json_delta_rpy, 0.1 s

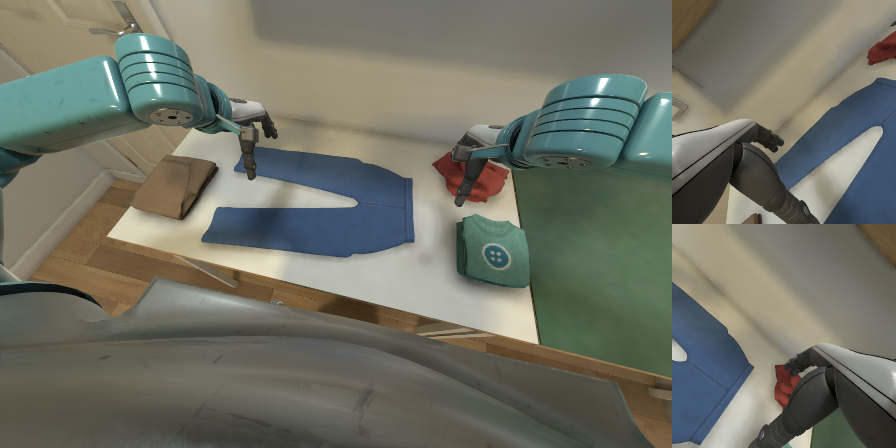R 461 -161 229, 0 0 -100, 100 0 0, 96, tips 15 -12 123, 21 106 124, 4 106 125. L 438 236 229, 0 0 -100, -100 0 0, 96, tips 15 12 123, 21 -106 124, 4 -106 125. Base. Head 12 62. Camera 129 13 570, 46 10 -88, 21 -98 0

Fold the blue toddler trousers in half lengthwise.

{"base": {"forward": 2.6, "left": 12.0, "turn_left": 0.0}}
